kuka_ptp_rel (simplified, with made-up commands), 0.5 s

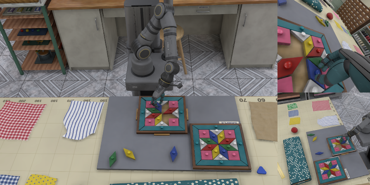R joints -115 30 -82 135 -12 38 95, 358 104 51, 0 0 -100, 64 -77 0, 16, tips 12 25 104, 20 54 105, 5 54 105. Torso joints 540. Base. Camera 1477 152 1270, -70 -9 -71, -6 100 -7

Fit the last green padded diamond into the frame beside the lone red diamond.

PTP_REL {A1 21.30, A2 -3.12, A3 6.34, A4 -7.14, A5 -3.72, A6 -6.04, A7 -13.03}
GRIP(16.9)
